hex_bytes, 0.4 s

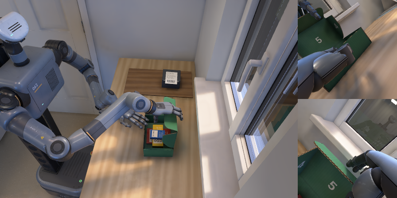R 89 857 660, 23 97 5, 95 -24 22, 96, tips 17 -13 122, 29 106 123, 6 107 125, -18 107 121. L -96 1066 759, 35 91 -22, -77 42 49, 43, tips 61 -91 68, 33 -143 96, 6 -158 95, -22 -149 92. Base. Camera 1896, 0 74 67, 100 0 0

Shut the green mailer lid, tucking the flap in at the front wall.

8137E482B800800800003800800800800800800800800800800800800800800800800800800B498117FE800800800800800800800800800800800800800
